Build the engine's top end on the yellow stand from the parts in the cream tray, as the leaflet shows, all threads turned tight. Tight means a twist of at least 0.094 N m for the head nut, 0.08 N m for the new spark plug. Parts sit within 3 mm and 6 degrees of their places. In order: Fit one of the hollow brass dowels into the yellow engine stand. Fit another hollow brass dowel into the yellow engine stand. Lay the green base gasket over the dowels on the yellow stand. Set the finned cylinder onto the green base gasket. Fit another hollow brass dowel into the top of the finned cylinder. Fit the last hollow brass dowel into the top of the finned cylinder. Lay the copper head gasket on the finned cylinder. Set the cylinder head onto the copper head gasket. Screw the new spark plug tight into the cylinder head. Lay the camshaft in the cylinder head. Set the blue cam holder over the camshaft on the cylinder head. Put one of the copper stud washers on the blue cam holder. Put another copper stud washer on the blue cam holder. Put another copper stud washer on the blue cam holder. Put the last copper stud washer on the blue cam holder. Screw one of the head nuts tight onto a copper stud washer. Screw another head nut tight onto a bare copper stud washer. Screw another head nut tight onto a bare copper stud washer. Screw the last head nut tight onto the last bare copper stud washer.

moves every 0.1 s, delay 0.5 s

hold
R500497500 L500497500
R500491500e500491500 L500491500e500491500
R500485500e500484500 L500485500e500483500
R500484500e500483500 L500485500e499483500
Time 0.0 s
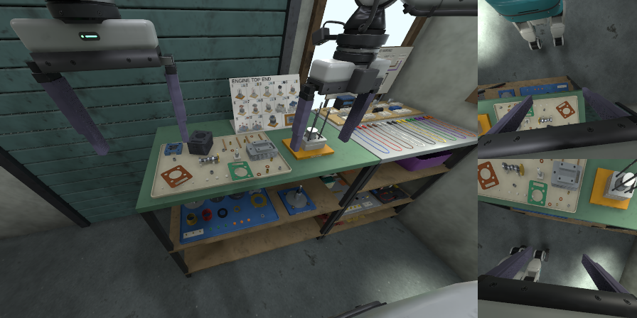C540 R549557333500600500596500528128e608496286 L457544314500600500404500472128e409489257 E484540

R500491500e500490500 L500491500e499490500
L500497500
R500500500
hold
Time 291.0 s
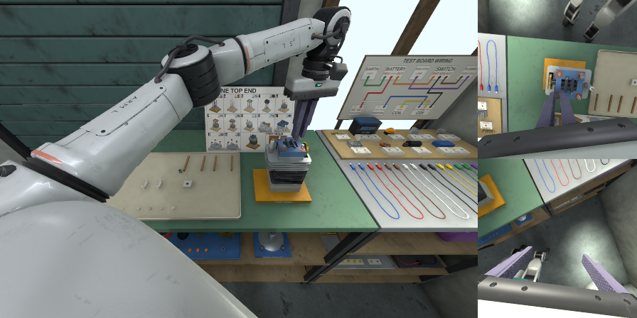C542 R610556259500600500583500444128e611495184 L547573359501600500401501486012e480522329 E534542

L500500501500510500500
hold
hold
L500500501501500500510
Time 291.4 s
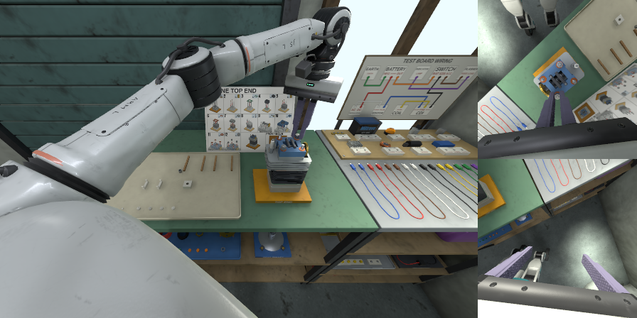C542 R610556259500600500583500444128e611495184 L547573359500600500421500562012e480522329 E534542

L500500501501495500507
L500500501500477500500
L500500501500458500500
L500500501500448500500
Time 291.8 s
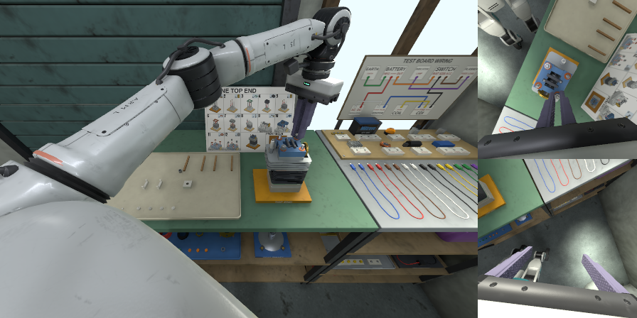C542 R610556259500600500583500444128e611495184 L547573359500600499441501581012e480522329 E534542

L501500500500446500500
L501500499500447500500
L500500499500448500500
L500500500500448500500
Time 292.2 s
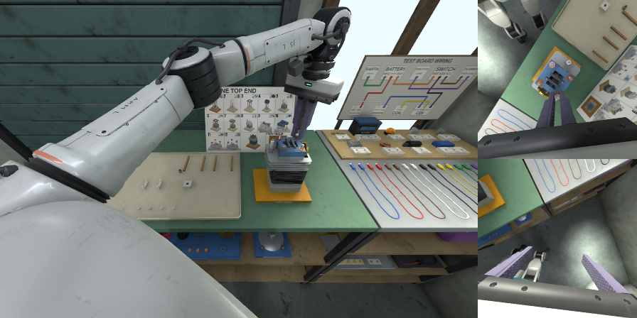C542 R610556259500600500583500444128e611495184 L547573359500600500430500571012e480522329 E534542

L500500500500447500500
L500500500500447500500e499496499
L500500500500447500500
L500500500500447499500
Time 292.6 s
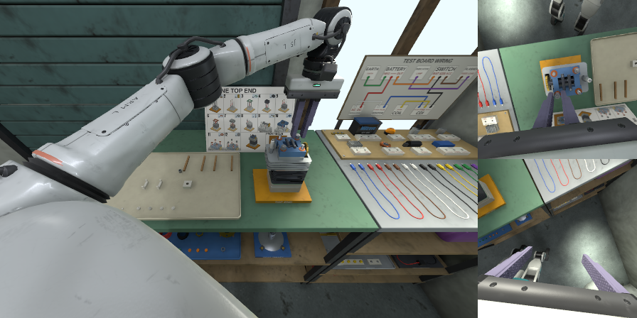C542 R610556259500600500583500444128e611495184 L547573360500600500400500499019e480522329 E534542

L500500500500448499500
L500500500500448500500
L500500500500447500500
L500500500500447500500
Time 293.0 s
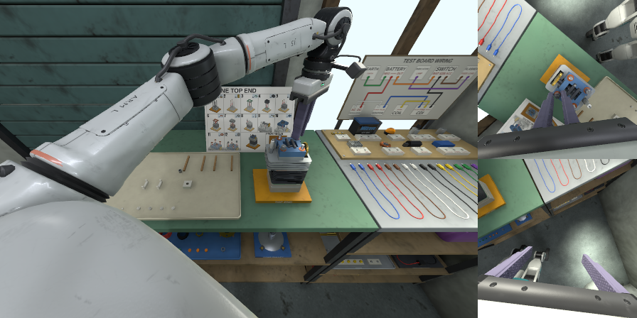C542 R610556259500600500583500444128e611495184 L547573360500600500438500421019e480521329 E534542

L500499500500447500500
L500500500500447500500
L500500500500447500500
L500500500500447500500
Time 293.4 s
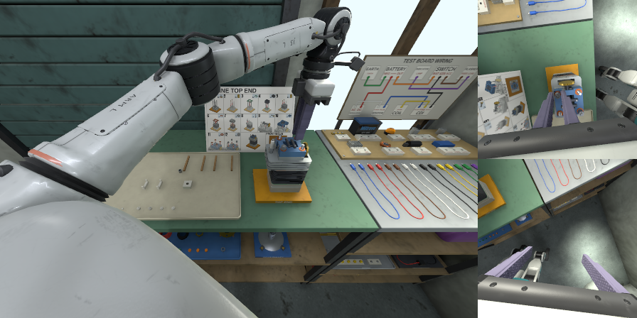C542 R610556259500600500583500444128e611495184 L547573360500600500513500401019e480520329 E534542

L500500500500448500500
L500500500500448500500
L500500500500447500500
L500500500500447500500
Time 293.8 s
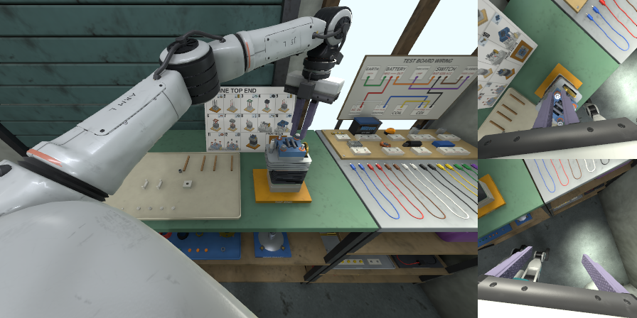C542 R610556259500600500583500444128e611495184 L547573360500600500581500441019e480520329 E534542

L500500500500447500500
L500500500500447500500
L500500500500451500481
L500500500500469500500e500495499
